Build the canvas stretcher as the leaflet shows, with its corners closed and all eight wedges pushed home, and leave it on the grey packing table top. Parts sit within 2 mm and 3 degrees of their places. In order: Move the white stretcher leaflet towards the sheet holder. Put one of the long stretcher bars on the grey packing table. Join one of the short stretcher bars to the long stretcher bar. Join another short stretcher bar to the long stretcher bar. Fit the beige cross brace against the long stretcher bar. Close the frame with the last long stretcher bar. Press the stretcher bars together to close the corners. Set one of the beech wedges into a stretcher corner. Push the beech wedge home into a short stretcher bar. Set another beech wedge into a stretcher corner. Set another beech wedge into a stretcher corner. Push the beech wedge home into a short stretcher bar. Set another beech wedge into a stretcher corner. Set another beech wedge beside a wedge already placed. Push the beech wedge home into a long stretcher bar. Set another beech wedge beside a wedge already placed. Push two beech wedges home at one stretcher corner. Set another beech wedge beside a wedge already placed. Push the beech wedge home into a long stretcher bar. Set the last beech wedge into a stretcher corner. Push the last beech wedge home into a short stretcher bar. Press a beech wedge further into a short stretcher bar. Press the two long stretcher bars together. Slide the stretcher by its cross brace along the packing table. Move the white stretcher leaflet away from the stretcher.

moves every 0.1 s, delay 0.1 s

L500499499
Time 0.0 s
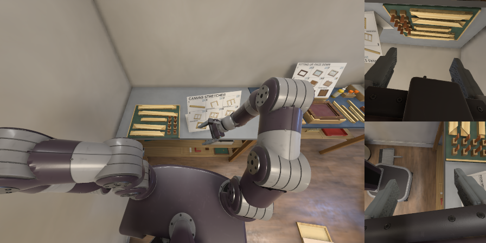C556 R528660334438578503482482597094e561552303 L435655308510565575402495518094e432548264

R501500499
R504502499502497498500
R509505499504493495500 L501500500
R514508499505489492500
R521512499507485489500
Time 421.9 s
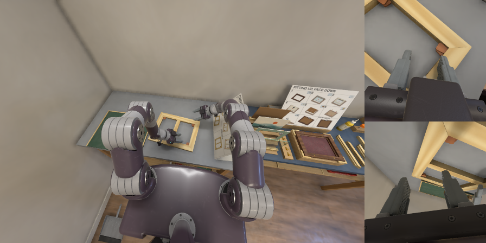C556 R525690392431569522520547414056e562599329 L497706355565570529540500408048e459597325

R528471487528475491500 L485500526500464500500
R530469486529476490500 L484499525501465500500
R533467485529476490500 L483499523501465501500
R537465484529478489500 L485499520501468501500
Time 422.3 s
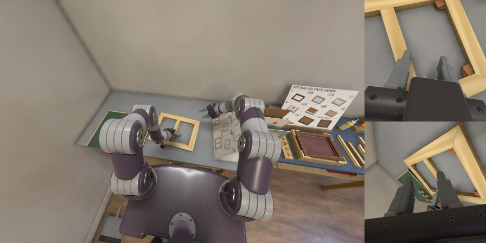C556 R538677387432568528553571454040e569586322 L490706366543570557581499441048e465597321

R541463483529481487500 L488500516501474501500
R543461482527486487500 L492505511500483501500
R544461482523491488500 L495510505500490501500
R545461483519497488500 L498507501
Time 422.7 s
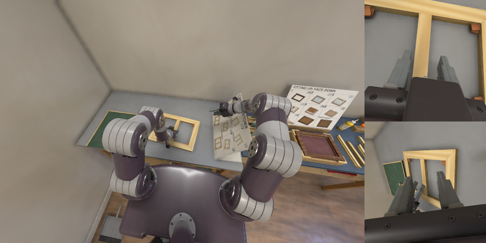C556 R556661380436566540572570500040e576572309 L486708373521570568595499470048e470600320

R546461483516502489500 L499502500
R548462483512507491500
R550465483509512492500
R551471483507517493500
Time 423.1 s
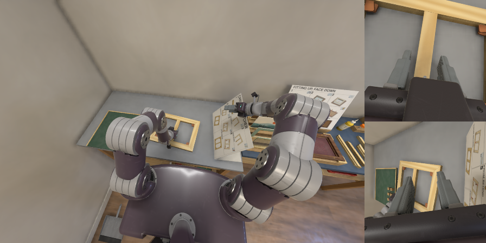C556 R576644374449564558582557509040e579559294 L486709373520570569596500472048e471601320

R551479483505519494500
R546498487503514496500
R540515492501508498500
R532520496
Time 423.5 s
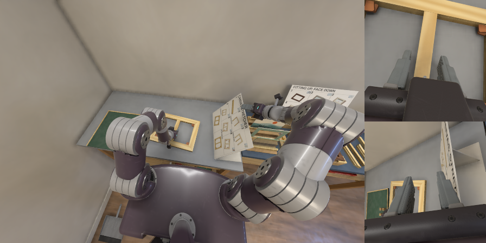C556 R597640368468562572586551494040e583558288 L486709373520570569596500472048e471601321

R523516497
R512508497
hold
hold
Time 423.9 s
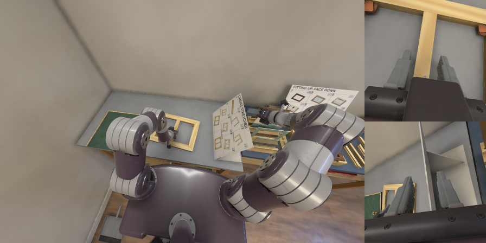C556 R605646367469562572586551493040e587562288 L485709373520570568596500472048e470601320

R499499499
hold
hold
R499499500
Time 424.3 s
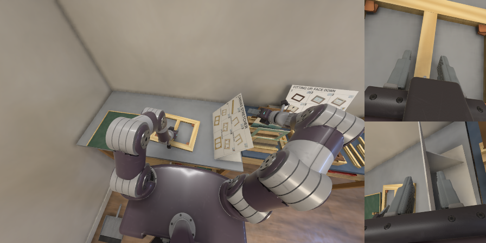C556 R605646367470562572586550492040e588562289 L486709373520570569596500472048e471601321

R499499500
R499499500
Re507488508 L499499500
hold
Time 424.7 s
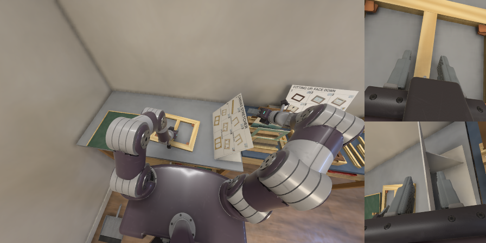C556 R605646367470562572586550492040e588562289 L486709373520570569596500472048e471601321

hold
L499502498
L499505497
L499509497
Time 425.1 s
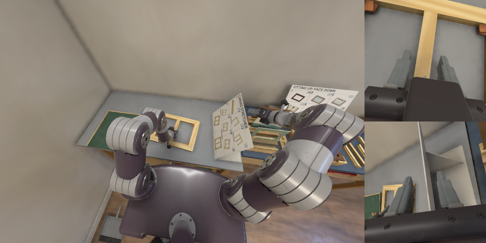C556 R605646367470562572586550492040e588562289 L486710373520570569596500472048e471602321

L499511498
L499510499
L499508499
L499504499
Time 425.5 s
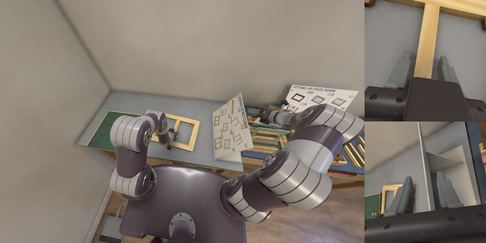C556 R605646367470562572586550492040e588562289 L485715373520570569596500472048e471606321

hold
hold
L499499499500500499460
L499499499500500499460
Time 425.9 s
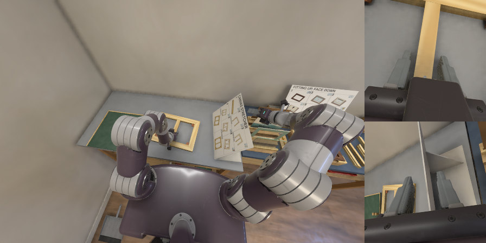C556 R605646367470562572586550492040e588562289 L485715373520570568596500472034e471607322

L499499500500500500466
hold
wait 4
L500499502
L501499506500499500500
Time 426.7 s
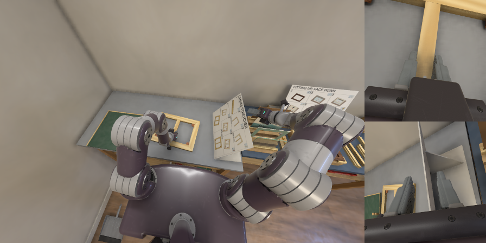C556 R605646367470562572586550492040e588562289 L485715373520570568596500472029e471607322

L502499512
L503499518500499500500
L504499524500498500500
L506498530500497500500
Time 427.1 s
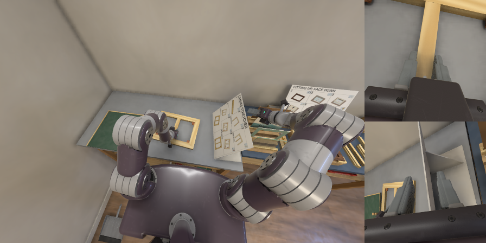C556 R605646368470562572586550492040e588562289 L487715379519570569597500474029e472608324

L507498533501497500500
L507498534501498500500
L506498533501498500500
L506498533501497500500
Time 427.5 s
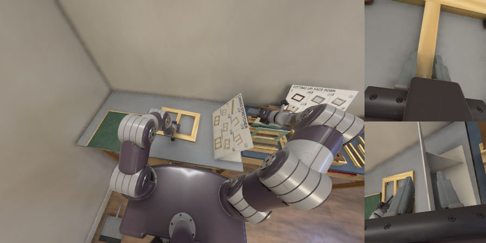C556 R605646367470562572586550492040e587562289 L490715394516571569597500478029e474611328

L506498533
L506498534501498500500
L506498534501497500500
L507498533501497500500
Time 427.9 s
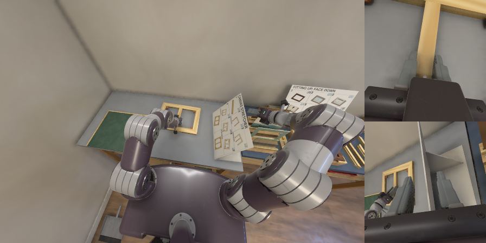C556 R605646367470562572586550492040e588562289 L493715409513570570598500481029e476617333

L506498530500498500500
L505498525501498499500
L503498520
L502498514501499500500
